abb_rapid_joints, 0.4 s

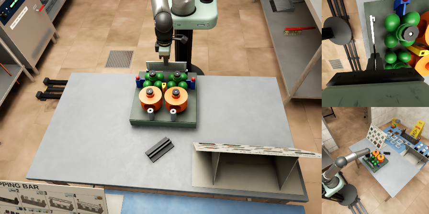R joints 36 39 42 95 -30 58 106, 581 -62 150, 0 0 -100, 100 0 0, 3. Torso joints 558. Base. Camera 1369 43 912, -56 -11 -82, -10 99 -7
MoveAbsJ [36.1,39.0,42.3,94.8,-30.0,58.1,106.2], vmax, fine, tool0;
g_MoveTo 3.2;
Set_torso [557.8];
Set_base [0.0,0.0,0.0];

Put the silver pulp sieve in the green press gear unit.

MoveAbsJ [35.4,40.1,41.1,95.6,-30.8,56.1,106.7], vmax, fine, tool0;
g_MoveTo 0.0;
